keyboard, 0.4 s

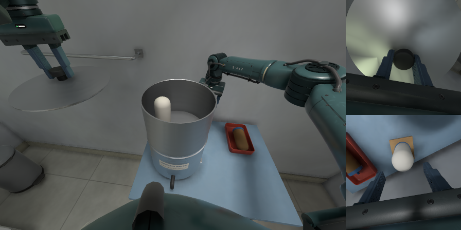R 175 402 525, -2 100 0, -92 -1 40, 74. L -299 150 329, 1 100 0, -99 1 -13, 35. Base. Camera 1251, 0 68 74, 100 0 0

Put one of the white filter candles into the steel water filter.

R> f47 s1 q5 x7 L> x35
